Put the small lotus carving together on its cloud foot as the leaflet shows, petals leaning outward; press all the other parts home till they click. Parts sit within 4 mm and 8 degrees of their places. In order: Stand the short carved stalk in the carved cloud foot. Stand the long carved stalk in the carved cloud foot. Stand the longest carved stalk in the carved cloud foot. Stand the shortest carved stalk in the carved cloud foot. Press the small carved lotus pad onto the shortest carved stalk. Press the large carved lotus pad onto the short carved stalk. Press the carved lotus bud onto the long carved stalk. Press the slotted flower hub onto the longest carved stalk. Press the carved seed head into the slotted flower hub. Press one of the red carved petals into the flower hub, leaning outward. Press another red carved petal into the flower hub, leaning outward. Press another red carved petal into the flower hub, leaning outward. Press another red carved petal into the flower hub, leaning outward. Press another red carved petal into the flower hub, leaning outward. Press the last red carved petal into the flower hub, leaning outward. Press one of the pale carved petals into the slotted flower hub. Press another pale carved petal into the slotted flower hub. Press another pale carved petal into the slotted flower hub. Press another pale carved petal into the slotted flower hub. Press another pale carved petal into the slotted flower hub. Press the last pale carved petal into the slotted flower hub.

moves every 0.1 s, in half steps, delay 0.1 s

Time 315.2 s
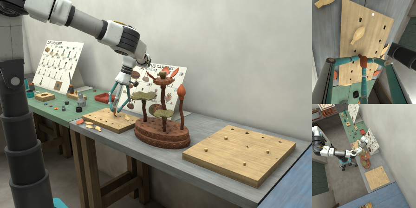C518 R441624599465593486418463458016t500474699i507505700m493504699e469529524

R493490498514502465500
R493492498513502464500
R493494498514502465500
R493494498513502467500e511472500
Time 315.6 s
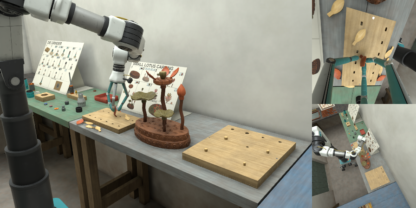C518 R441623599484599494412483457016t500474699i507505700m493504699e472524521

R493494498510502475500
hold
hold
hold
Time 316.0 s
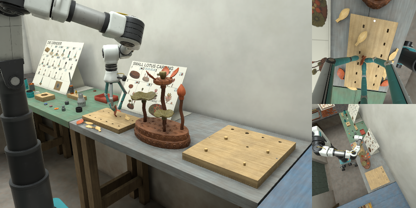C518 R442623600499600500410499457016t500474699i507505700m493504699e474520521

hold
hold
Rt500505500i495497500m504497500
hold
Rt500505500m504497500
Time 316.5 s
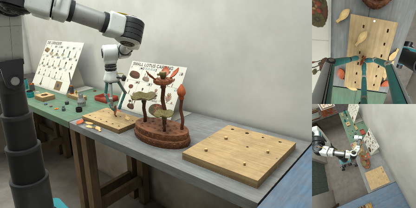C518 R442623599500600500410500457014t500475699i506504700m493504700e474520522

Rt500505500
Rt500505500m504499499
Rt500505500
Rt500503499i493496497m507497497
